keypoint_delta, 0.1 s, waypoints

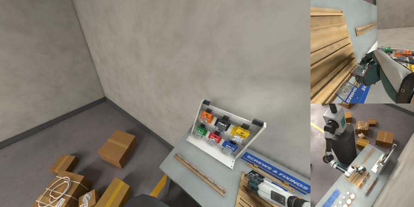R 537 675 166, 43 77 48, -86 17 49, 40, tips 16 19 124, 21 69 124, 4 79 126, -13 74 122, -28 72 109. Base. Camera 751, 0 60 80, 100 0 0

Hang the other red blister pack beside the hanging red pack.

R448492563489503506514498493t498509498i500500501m500493499r501498500l500501500 B500500500
